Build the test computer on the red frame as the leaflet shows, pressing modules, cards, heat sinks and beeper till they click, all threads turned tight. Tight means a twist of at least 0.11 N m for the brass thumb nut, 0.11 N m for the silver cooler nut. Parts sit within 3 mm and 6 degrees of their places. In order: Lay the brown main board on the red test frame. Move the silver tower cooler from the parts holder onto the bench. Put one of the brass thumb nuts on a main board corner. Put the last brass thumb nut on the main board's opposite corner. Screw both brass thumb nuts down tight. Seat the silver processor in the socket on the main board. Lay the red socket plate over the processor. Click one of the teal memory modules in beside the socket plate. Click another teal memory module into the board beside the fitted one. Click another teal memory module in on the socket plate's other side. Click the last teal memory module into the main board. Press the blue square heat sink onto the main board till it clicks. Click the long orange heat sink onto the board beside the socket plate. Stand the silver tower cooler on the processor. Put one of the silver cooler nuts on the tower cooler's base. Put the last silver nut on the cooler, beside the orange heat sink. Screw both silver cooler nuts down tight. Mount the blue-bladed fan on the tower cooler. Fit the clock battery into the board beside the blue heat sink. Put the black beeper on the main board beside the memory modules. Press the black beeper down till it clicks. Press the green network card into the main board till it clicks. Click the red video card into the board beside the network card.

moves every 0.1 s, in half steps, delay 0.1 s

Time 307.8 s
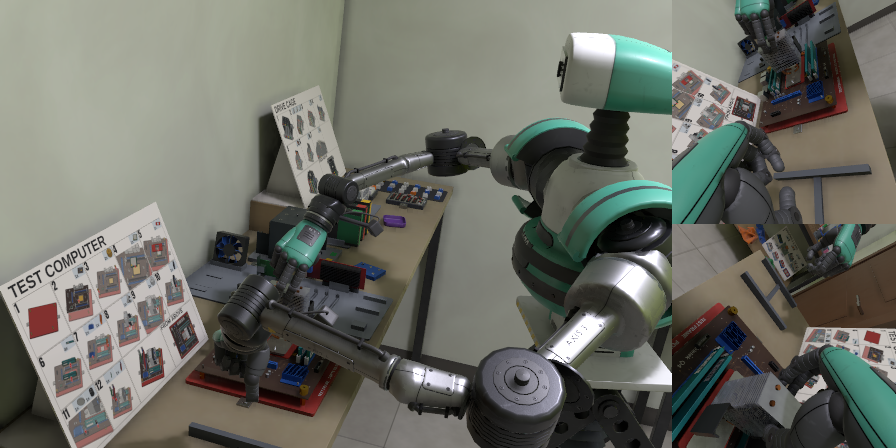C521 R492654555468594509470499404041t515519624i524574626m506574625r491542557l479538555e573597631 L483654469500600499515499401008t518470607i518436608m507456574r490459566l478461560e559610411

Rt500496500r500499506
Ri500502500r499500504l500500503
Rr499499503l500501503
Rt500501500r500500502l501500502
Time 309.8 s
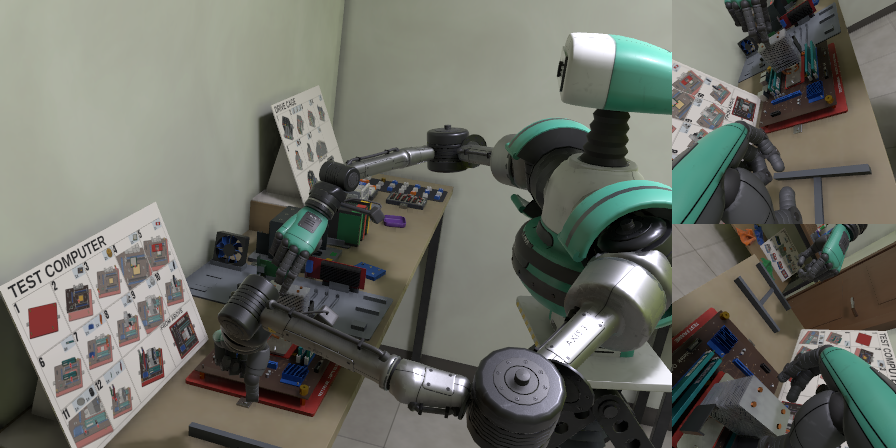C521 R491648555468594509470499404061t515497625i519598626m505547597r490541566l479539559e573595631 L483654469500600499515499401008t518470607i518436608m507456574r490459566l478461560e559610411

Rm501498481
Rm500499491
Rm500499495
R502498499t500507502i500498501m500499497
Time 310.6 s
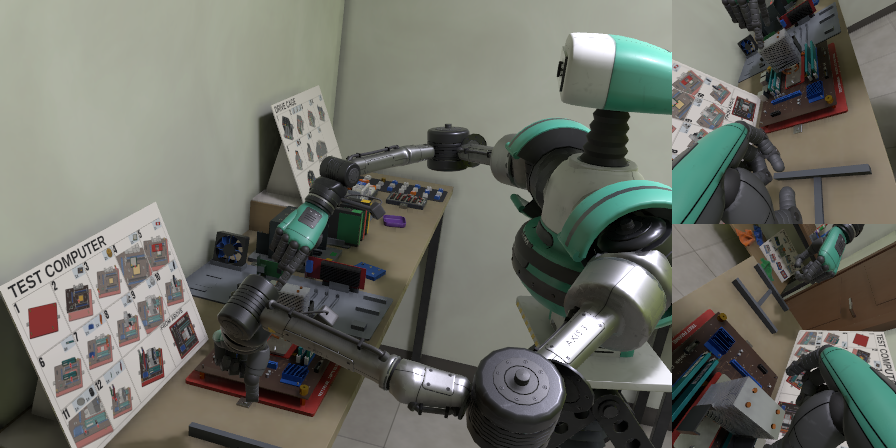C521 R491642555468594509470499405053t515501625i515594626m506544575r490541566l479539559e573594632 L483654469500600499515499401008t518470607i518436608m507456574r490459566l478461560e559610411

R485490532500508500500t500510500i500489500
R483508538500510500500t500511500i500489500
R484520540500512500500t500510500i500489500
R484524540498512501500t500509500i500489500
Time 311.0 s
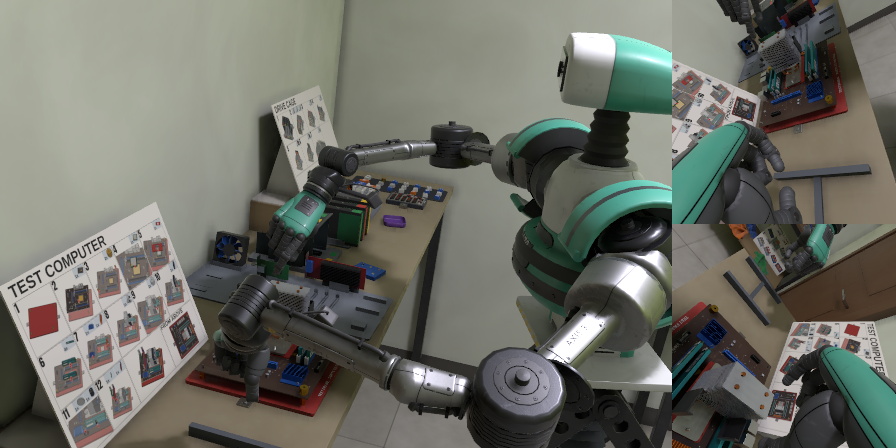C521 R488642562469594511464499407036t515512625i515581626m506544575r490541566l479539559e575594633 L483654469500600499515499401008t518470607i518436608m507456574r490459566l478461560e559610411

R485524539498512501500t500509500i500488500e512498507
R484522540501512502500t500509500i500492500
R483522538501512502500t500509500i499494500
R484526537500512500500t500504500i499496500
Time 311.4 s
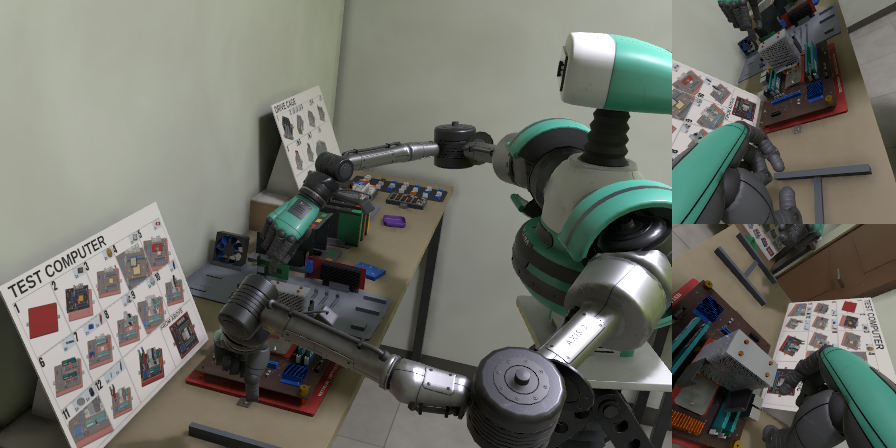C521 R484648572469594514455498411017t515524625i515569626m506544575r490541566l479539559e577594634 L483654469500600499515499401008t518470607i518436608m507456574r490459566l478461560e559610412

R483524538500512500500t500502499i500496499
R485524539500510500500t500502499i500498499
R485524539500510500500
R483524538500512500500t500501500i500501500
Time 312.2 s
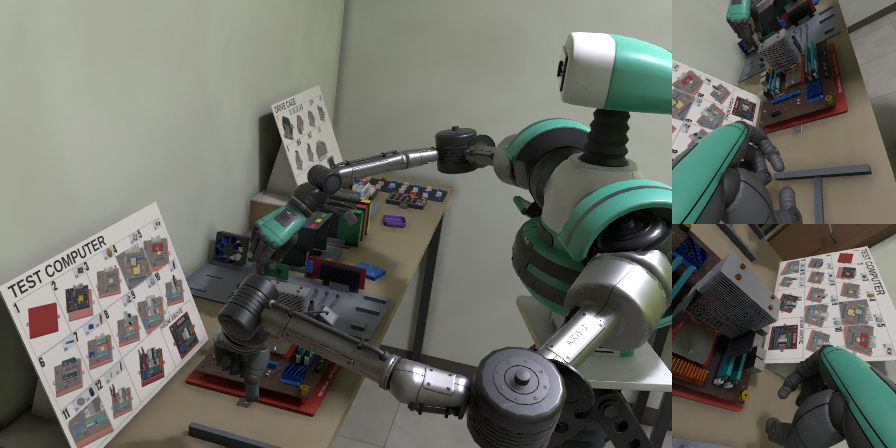C521 R478658588471594518441497419012t515528624i515566625m506544575r490541566l479539559e579597635 L483654469500600499515499401008t518470607i518436608m507456574r490459566l478461560e559610412

R484524537500510500500
R484524537500512500500
R483524538500512500500
R483524538500512500500
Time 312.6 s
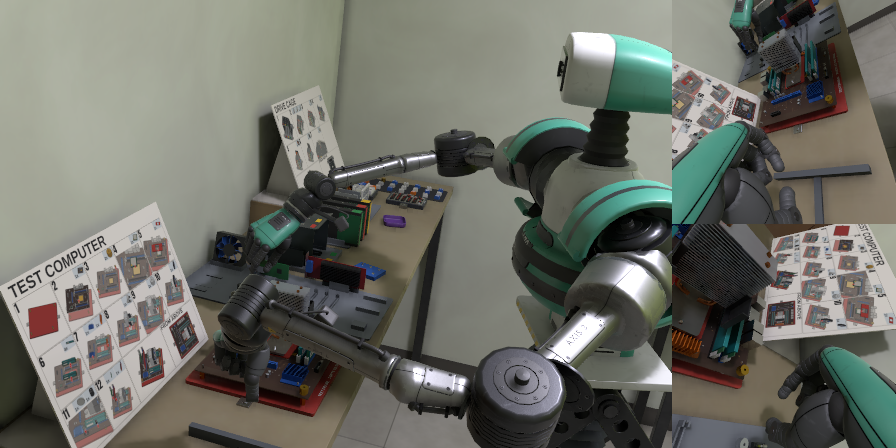C521 R474664596473594520434497425012t515528624i515566625m506544575r490541566l479539559e578599634 L483654469500600499515499401008t518470607i518436608m507456574r490459566l478461560e559610412

R484526537501510502500
R485528535501510502500e491506494
R489534530500508500500e491506494
R492538520498506501500e493510493
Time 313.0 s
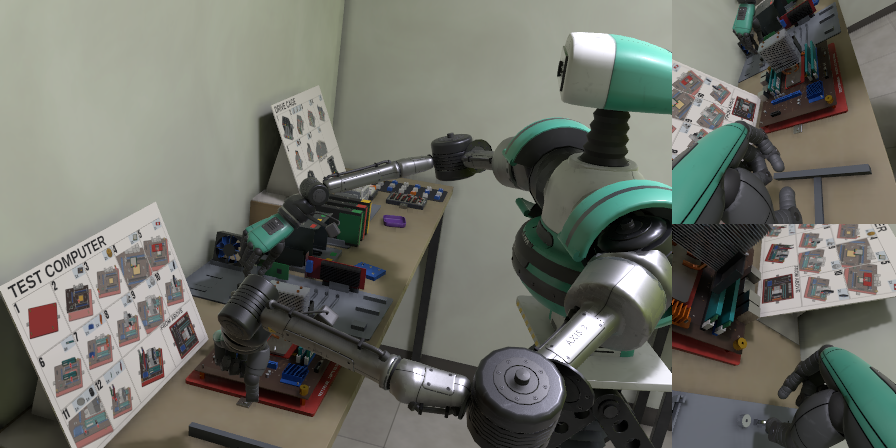C521 R471671605475594522428497430012t515528624i515566625m506544575r490541566l479539559e576600632 L483654469500600499515499401008t518470607i518436608m507456574r490459566l478461560e559610411

R495542511
R498538504501502502500
R500524500
hold
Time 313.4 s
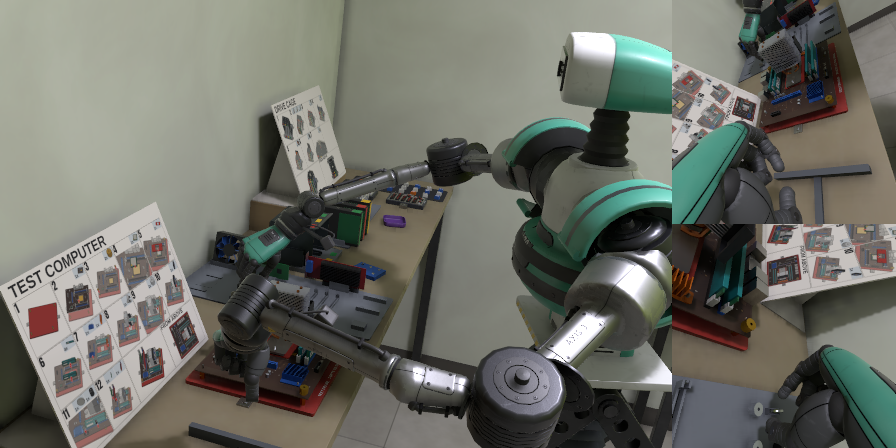C521 R470679606475594522427497431012t515528624i515566625m506544575r490541566l479539559e575603631 L483654469500600499515499401008t518470607i518436608m507456574r490459566l478461560e559610412

hold
R500510500
R500522500
R500526500
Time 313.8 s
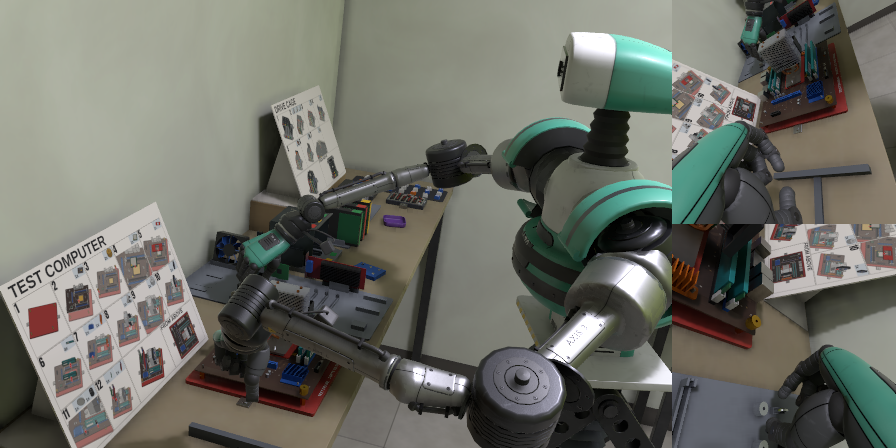C521 R470680606475594522427497432012t515528624i515566625m506544575r490541566l479539559e574604630 L483654469500600499515499401008t518470607i518436608m507456574r490459566l478461560e559610412

R500522500
R501516497
R500510500
hold
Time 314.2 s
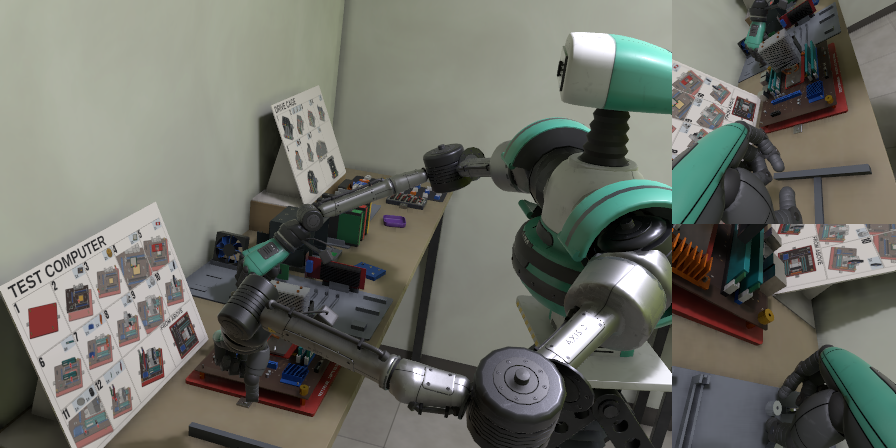C521 R470685606475594522427497432012t515528624i515566625m506544575r490541566l479539559e574606629 L483654469500600499515499401008t518470607i518436608m507456574r490459566l478461560e559610412

hold
hold
Rt500504500i500497500
hold
Rt500504500i500497500
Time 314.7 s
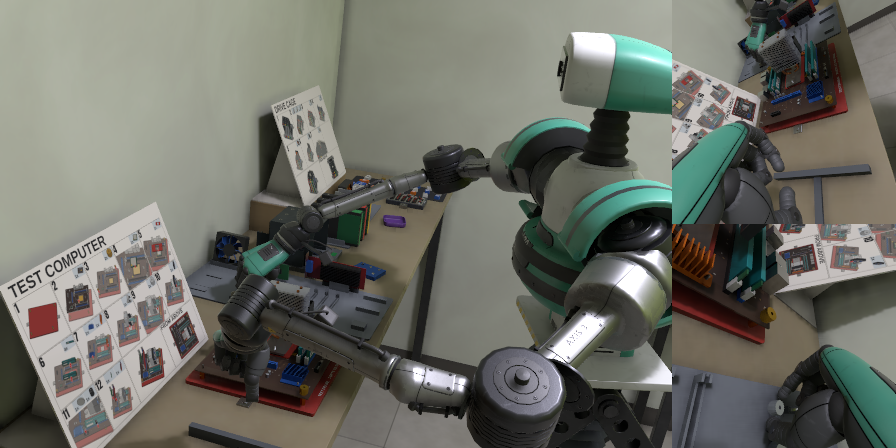C521 R470685606475594522427497432009t515530624i516564625m506544575r490541566l479539559e574606629 L483654469500600499515499401008t518470607i518436608m507456574r490459566l478461560e559610412

Rt500504500i500496500
hold
Rt500504500i500496500
Rt500501500i500499500
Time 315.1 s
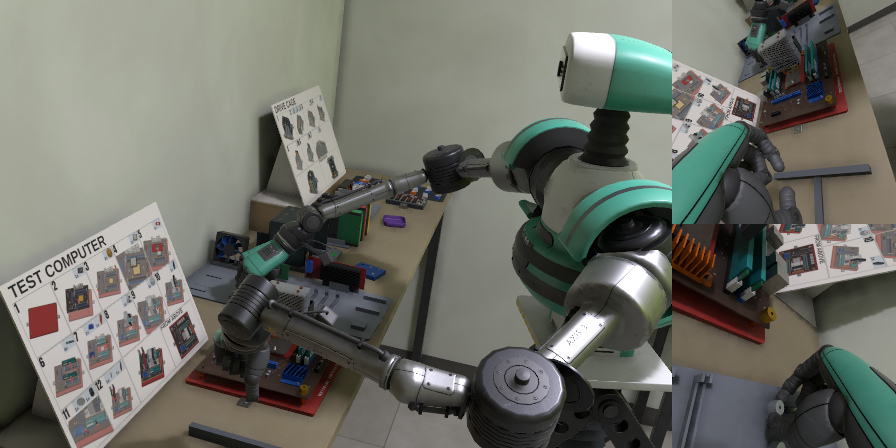C521 R470685606475594522427497432004t515533625i516561626m506544575r490541566l479539559e574606629 L483654469500600499515499401008t518470607i518436608m507456574r490459566l478461560e559610412

Rt500505498i501495498m500500498r500500498l500501499
Rt500509497i501491497m500500497r500500497l500500497
Ri501492497m500500497l501500497
R500496500i501492498m500500497r500500497l501501497
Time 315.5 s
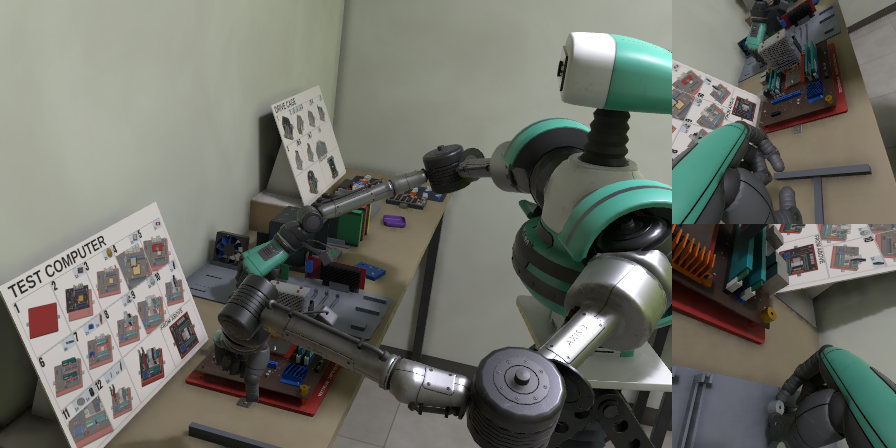C521 R470685606475594522427497432003t515534624i516560625m506544572r490540563l479539556e574606629 L483654469500600499515499401008t518470607i518436608m507456574r490459566l478461560e559610412

R500490500t501509498m500500497r500500497l501501497
R500482500m500500497r500500497
R500474500m500500497r500500497l500500498
R500476500
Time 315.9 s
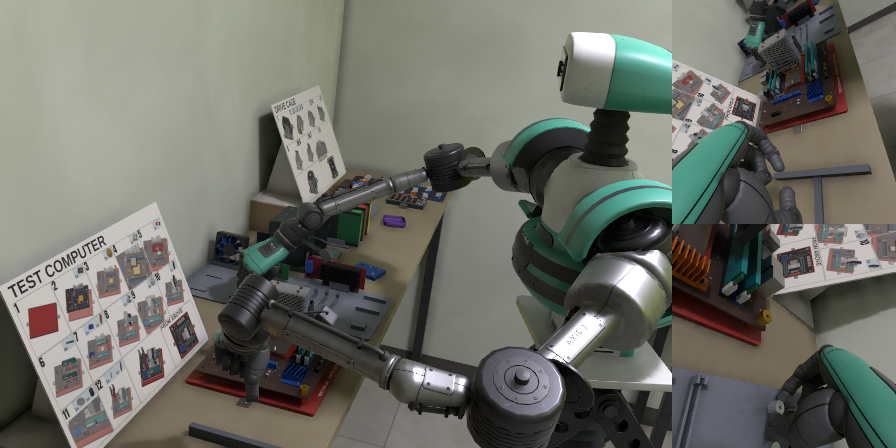C521 R470682606475594522427497432003t515534624i516560625m506544568r490540560l479540554e574605630 L483654469500600499515499401008t518470607i518436608m507456574r490459566l478461560e559610412

R502486499m500500497r500501497l500501498
hold
Rm500500497r500501498
hold
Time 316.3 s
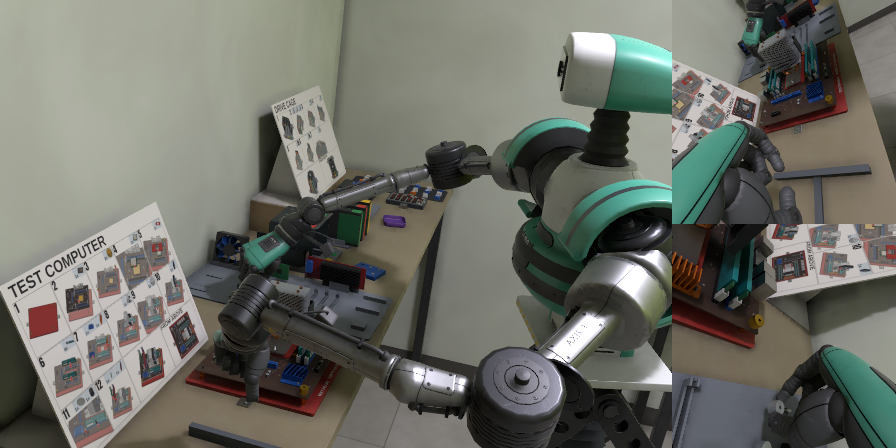C521 R470680606475594522427497432003t515534624i516560625m506544565r490542557l479541552e575604630 L483654469500600499515499401008t518470607i518436608m507456574r490459566l478461560e559610412

R500500500m500501497r499501499l500501499
hold
R500502500
hold
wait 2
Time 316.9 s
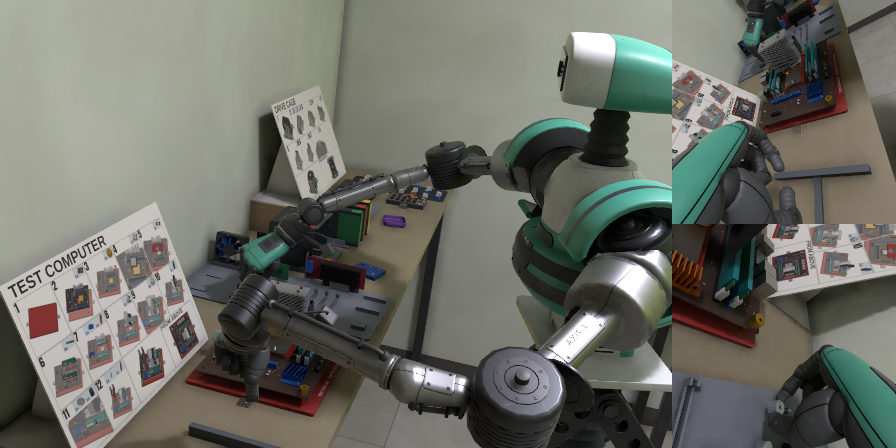C521 R470681606475594522427497432004t515534624i516560625m506545563r490542557l478542551e575604630 L483654469500600499515499401008t518470607i518436608m507456574r490459566l478461560e559610412

R500482500
R501462497
R505442482500504500500
R512432460502506499500
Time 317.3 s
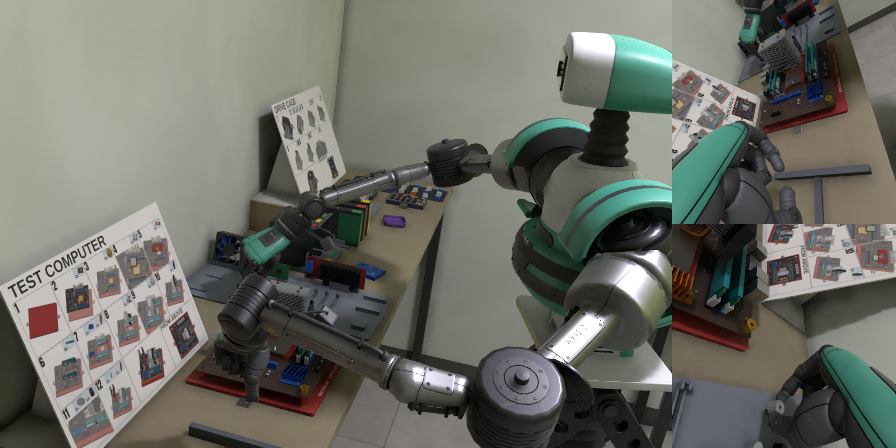C521 R471672604475594523426497433004t515534624i516560625m506545563r490542557l478542551e576602632 L483654469500600499515499401008t518470607i518436608m507456574r490459566l478461560e559610412

R519432432502508499500
R526436410500510500500
R529440400500512500500e492484498
R529442400499512498500e484486494
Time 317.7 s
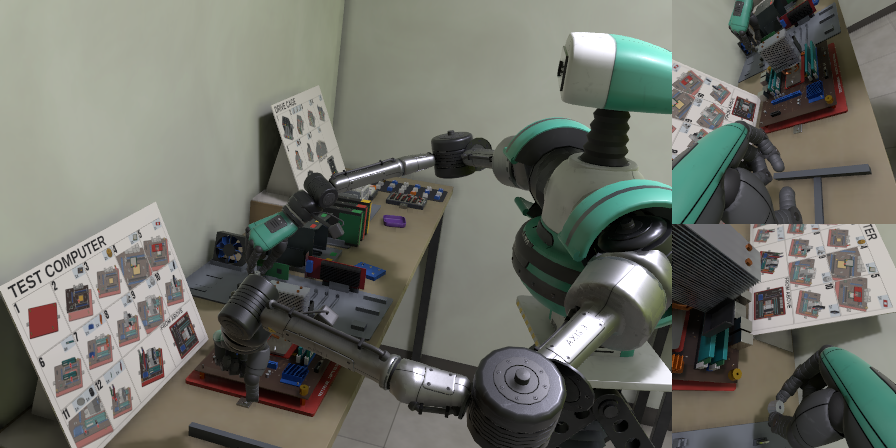C521 R475660587476594525422497438004t515534624i516560625m506545563r490542557l478542551e576598633 L483654469500600499515499401008t518470607i518436608m507456574r490459566l478461560e559610412

R527442402497512499500
R529442400499512498500
R529442400500512500500
R528442399500512500500t502508497r500501499
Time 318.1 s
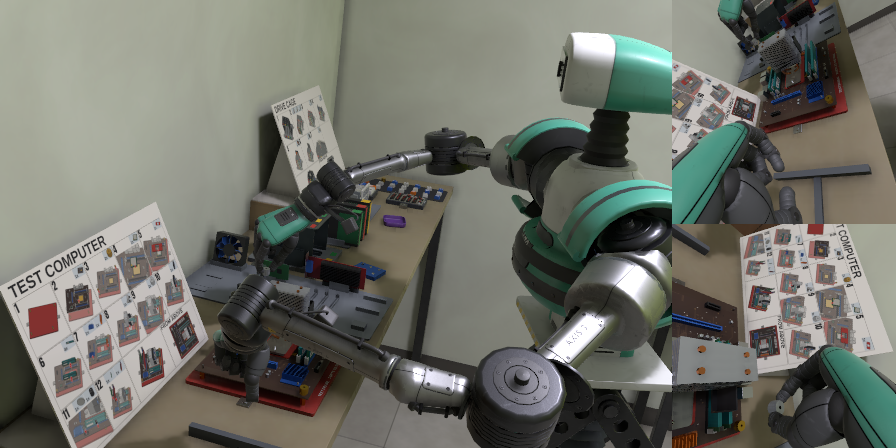C521 R482645563479594527416496446004t515534624i516560625m506545563r490542557l478542551e569597629 L483654469500600499515499401008t518470607i518436608m507456574r490459566l478461560e559610412

R528444399500512500500e445492458
R528456403499510498500e445492451
R523508424501508497500e458510456
R514562449500506500500e474528465
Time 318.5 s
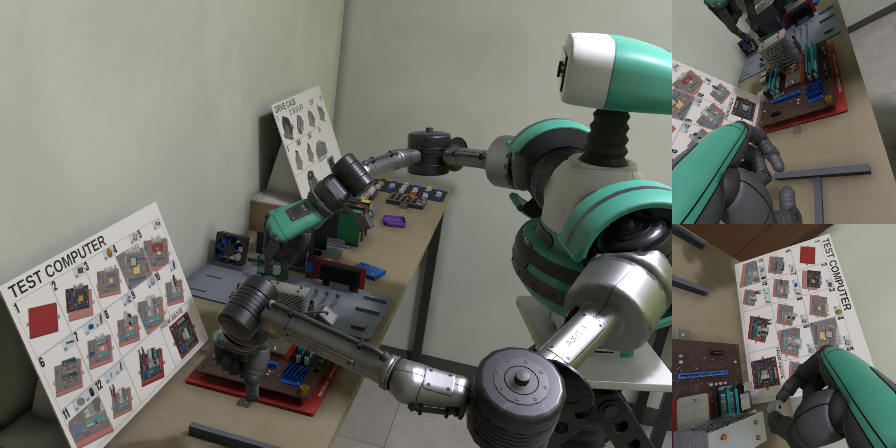C521 R487642544481594528412497452004t516534624i516560625m506545563r490543556l478542551e559597619 L483654469500600499515499401008t518470607i518436608m507456574r490459566l478461560e559610412

R508602476e493542478
R503610493e504544488
R501600502500500500500
R503586501
